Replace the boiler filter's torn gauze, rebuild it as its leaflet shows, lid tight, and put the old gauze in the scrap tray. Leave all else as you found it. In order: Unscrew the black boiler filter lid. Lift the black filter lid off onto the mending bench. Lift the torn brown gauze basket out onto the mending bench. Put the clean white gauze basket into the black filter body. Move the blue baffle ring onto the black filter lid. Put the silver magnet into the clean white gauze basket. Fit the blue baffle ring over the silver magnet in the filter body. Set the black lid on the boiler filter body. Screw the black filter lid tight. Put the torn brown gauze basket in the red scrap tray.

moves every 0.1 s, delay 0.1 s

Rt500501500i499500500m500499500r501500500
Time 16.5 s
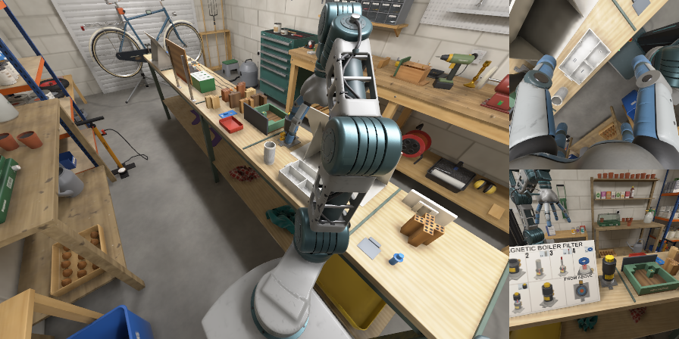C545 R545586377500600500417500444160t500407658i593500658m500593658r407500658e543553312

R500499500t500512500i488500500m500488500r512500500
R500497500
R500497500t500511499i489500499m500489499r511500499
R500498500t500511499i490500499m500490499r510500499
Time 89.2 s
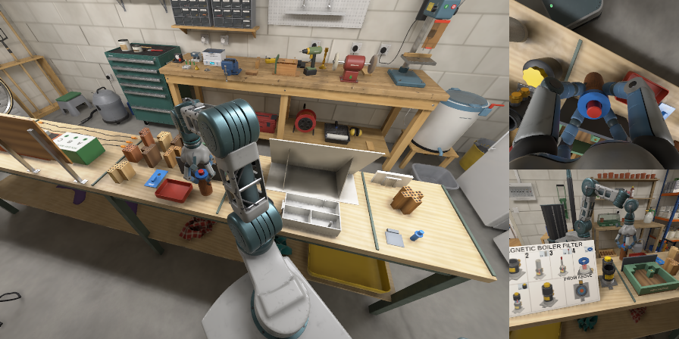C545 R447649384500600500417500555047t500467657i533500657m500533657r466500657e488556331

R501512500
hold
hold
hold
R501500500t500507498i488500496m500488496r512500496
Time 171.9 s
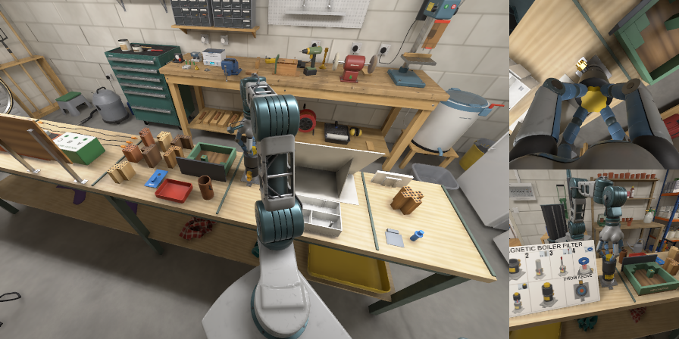C545 R498636415500600500524500597038t500471656i529500657m500528657r472500657e511559345

R499499499500552500500
R499499499500552501500
R499499499500552501500
R499499499500552500500
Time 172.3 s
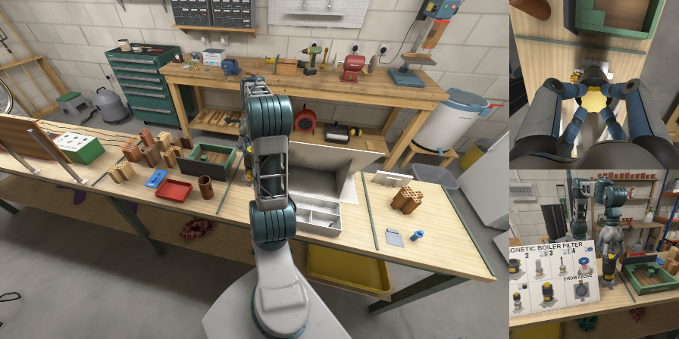C545 R498637415500600500584500554038t500471656i529500657m500528657r472500656e508559344

R499499500500552500500
R499499500500552500500e496500499
R499498500500552500500
R499498500500552500500
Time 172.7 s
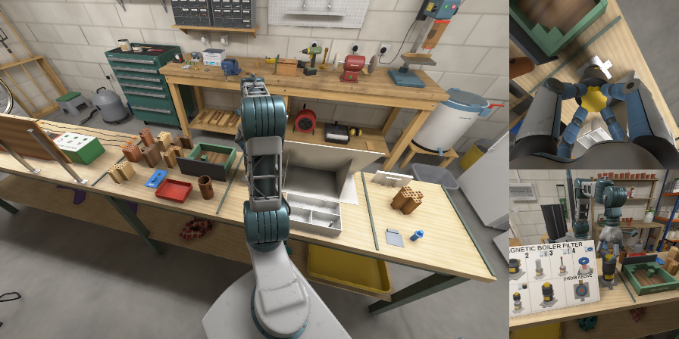C545 R498637415500600500598500481038t500471656i529500657m500528657r472500656e505559344

R499498500501552500500
R499498500501552500500
R499498500501552500500
R499498500500541500500
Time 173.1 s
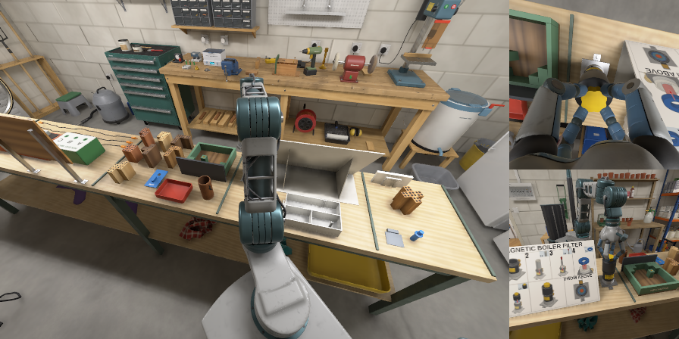C545 R498637415500600500566500425038t500471656i529500657m500528657r472500656e502559344

R499498500500520500500
R499498500501505500500
R499498500501500500500
Rt500524488i462500477
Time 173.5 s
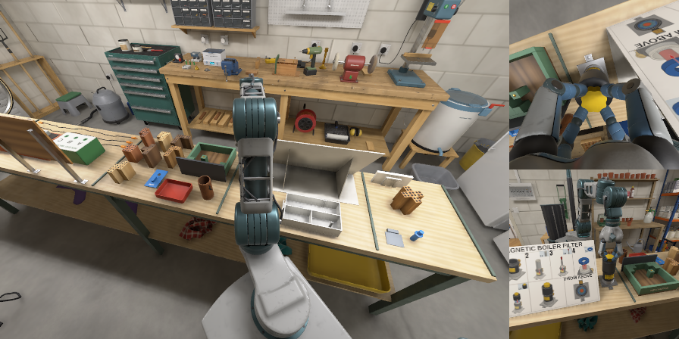C545 R497637415500600500525500403038t500471656i529500657m500528657r472500656e501559344

Rt500519492i470500484m500470483r529500485
Rt500507498i489500496m500489496r510500496
R499499500t500499500i501500500m500501500r499500500
R499499500500498500500t500497500i503500500m500503500r497500500
R500499500500497500500t500495500i504500500m500504500r495500500
R500500500500492500500
